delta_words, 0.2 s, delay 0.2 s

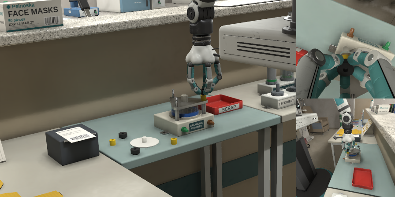R 157 403 1559, 0 100 0, -100 0 2, 22, tips 0 -19 146, 18 -6 146, 11 15 146, -12 15 147, -18 -6 147. Base. Camera 532, -2 26 96, 100 6 0

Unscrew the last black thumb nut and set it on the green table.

R up 2 ccw 48 close 15t500506497i489504494m494490494r509491494l511504494
